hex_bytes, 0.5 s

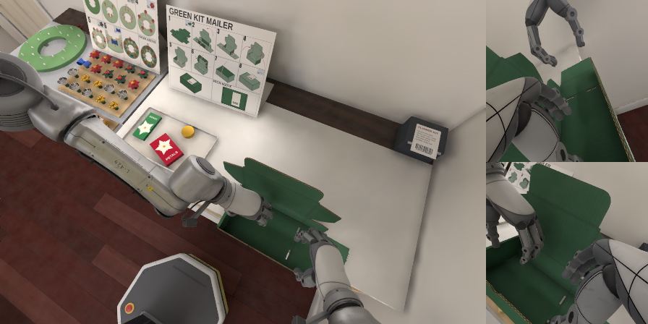R 111 583 11, -28 95 13, 23 -6 97, 57, tips 13 14 134, 25 88 135, 7 87 136, -11 88 131. L -16 623 114, 1 100 -1, -97 1 23, 65, tips 12 -10 134, 25 -91 135, 7 -92 135, -11 -92 131. Base. Camera 728, -4 91 41, 100 4 0

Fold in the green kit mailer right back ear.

30B9127B47BC85EC2572580080080080080080080080080080080080075F779BF48037DC830607800800800800800800800800800800800800800800800
